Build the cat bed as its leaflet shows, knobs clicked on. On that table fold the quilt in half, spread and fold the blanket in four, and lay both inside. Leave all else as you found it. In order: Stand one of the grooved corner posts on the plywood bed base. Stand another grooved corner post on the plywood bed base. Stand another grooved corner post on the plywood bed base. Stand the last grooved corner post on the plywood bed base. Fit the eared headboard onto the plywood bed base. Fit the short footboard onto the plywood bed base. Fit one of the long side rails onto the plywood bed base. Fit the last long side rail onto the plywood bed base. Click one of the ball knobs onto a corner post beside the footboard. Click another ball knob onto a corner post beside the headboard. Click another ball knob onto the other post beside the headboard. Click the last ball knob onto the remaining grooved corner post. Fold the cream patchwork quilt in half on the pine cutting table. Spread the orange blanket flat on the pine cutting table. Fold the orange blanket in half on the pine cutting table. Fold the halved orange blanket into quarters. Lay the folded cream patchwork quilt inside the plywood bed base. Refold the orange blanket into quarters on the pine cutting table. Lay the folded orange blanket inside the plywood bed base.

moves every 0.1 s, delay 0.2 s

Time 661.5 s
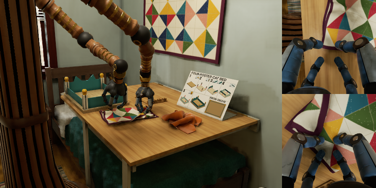C517 R512652660500600500448500585041t500470679i529500679m500530679r471500679e500516580 L459624610480593532526474593050t500535679i535500679m500466679r465500679e407530662

R511500485
R511500485
R511500486e506496493
R511499486
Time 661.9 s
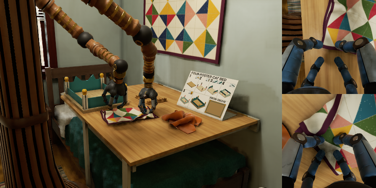C517 R517652654500600500448500585041t500470679i529500679m500530679r471500679e502516574 L459624610480593532526474593050t500535679i535500679m500466679r465500679e407530662

R510498486
R510496486
R509492488
R506487492
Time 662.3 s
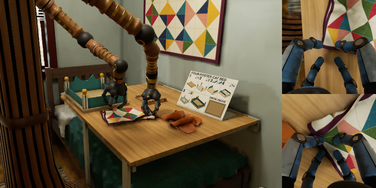C517 R522651648500600500448500585041t500470679i529500679m500530679r471500679e505515569 L459624610480593532526474593050t500535679i535500679m500466679r465500679e407530662

R502483497
R500482500
R499482500e509486498
R499483500
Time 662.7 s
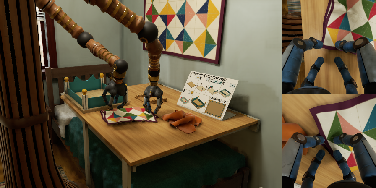C517 R524644645500600500448500585041t500470679i529500679m500530679r471500679e509511564 L459624609480593532526474593050t500535679i535500679m500466679r465500679e407530662

R499485501
R499489501
R499493500
hold
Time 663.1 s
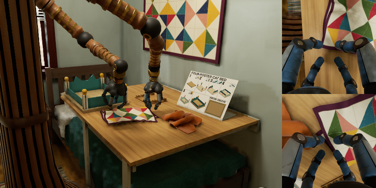C517 R524638646500600500448500585041t500470679i529500679m500530679r471500679e512506562 L459624610480593532526474593050t500535679i535500679m500466679r465500679e407530662

R499499500
hold
hold
R499502494500499500500
R499504488500498500500
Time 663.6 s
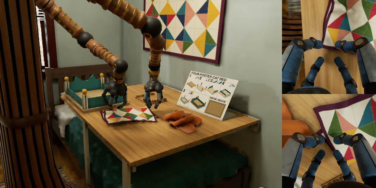C517 R524637646500600500448500585041t500470679i529500679m500530679r471500679e512506562 L459624610480593532526474593050t500535679i535500679m500466679r465500679e407530662

R500506483500497500500
R500507479500496500500
R500508476500495500500
R500509476500495500500e503498486
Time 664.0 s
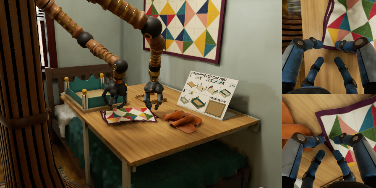C517 R525638641500600500445500584041t500470679i529500679m500530679r471500679e512506558 L459624610480593532526474593050t500535679i535500679m500466679r465500679e407530662

R500509476500495500500
R500508477499496500500
R500506481499497500500
R500504487500497500500
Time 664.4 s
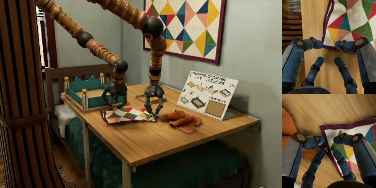C517 R525643629500600500438500579041t500470679i529500679m500530679r471500679e513506549 L459624609480593532526474593050t500535679i535500679m500466679r465500679e407530662

R500502493
R499501498
hold
hold
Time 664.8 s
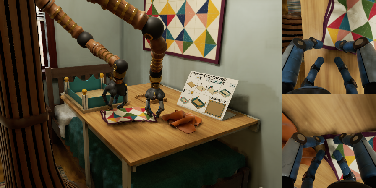C517 R525644624500600500436500577041t500470679i529500679m500530679r471500679e513506546 L459624609480593532526474593050t500535679i535500679m500466679r465500679e407530662

R498508501500497500500t500502500i498500500m500497500r502500500
R498516503500494500500t500502499i497500498m500496498r504500498
R497520504500493499500t500507497i490500495m500490495r511500495
R497518503500493499500t500501500i499500500m500498500r502500500
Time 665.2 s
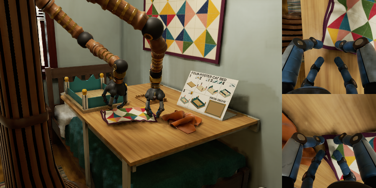C517 R525647625499600500433500575038t500471679i529500679m500529679r471500679e512509548 L459624610480593532526474593050t500535679i535500679m500466679r465500679e407530662

R498510501500495499500t500504499i495500498m500494498r505500498
R498503501t500506497i491500496m500490496r509500496
Rt500499501i502500501m500502501r498500501
Rt500496503i506500504m500507504r493500504
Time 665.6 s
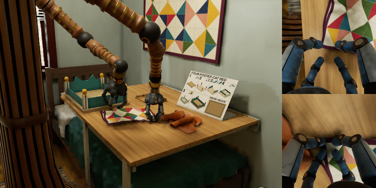C517 R525653626500600499427501569027t500475677i523500676m500522676r478500676e510512551 L459624610480593532526474593050t500535679i535500679m500466679r465500679e407530662

hold
R499501500t500498501i504500502
R499503500
R498504500m500501500r499500500
